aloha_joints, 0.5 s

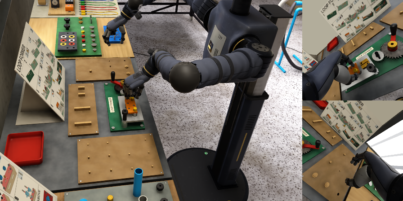R joints 117 80 -122 118 70 -51 36, 501 -346 142, 0 0 -100, 99 16 0, 52, tips 15 13 125, 23 80 125, 7 81 126, -10 40 66, -22 39 60. L joints 96 25 -111 121 48 -78 105, 472 38 80, 0 0 -100, -100 1 0, 13, tips 15 -27 124, 16 -67 125, 7 -44 68, -10 -40 60, -21 -39 54. Torso joints 709. Base. Camera 684 1109 890, -21 -77 -60, -97 21 8
[1.679, 0.439, -1.936, 2.110, 0.829, -1.365, 1.838, 0.14, 0.015, -0.027, 0.124, 0.016, -0.067, 0.125, 0.007, -0.044, 0.068, -0.010, -0.040, 0.060, -0.021, -0.039, 0.054, 2.041, 1.393, -2.128, 2.065, 1.229, -0.897, 0.632, 0.55, 0.015, 0.013, 0.125, 0.023, 0.080, 0.125, 0.007, 0.081, 0.126, -0.010, 0.040, 0.066, -0.022, 0.039, 0.060, 0.709, 0.000, 0.000, 0.000]

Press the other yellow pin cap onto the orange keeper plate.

[1.680, 0.441, -1.936, 2.110, 0.831, -1.365, 1.836, 0.34, 0.015, -0.015, 0.124, 0.015, -0.079, 0.125, 0.006, -0.044, 0.074, -0.010, -0.040, 0.065, -0.021, -0.039, 0.058, 2.042, 1.393, -2.127, 2.065, 1.229, -0.897, 0.632, 0.54, 0.015, 0.013, 0.125, 0.023, 0.080, 0.125, 0.007, 0.081, 0.126, -0.010, 0.040, 0.066, -0.021, 0.039, 0.060, 0.709, 0.000, 0.000, 0.000]
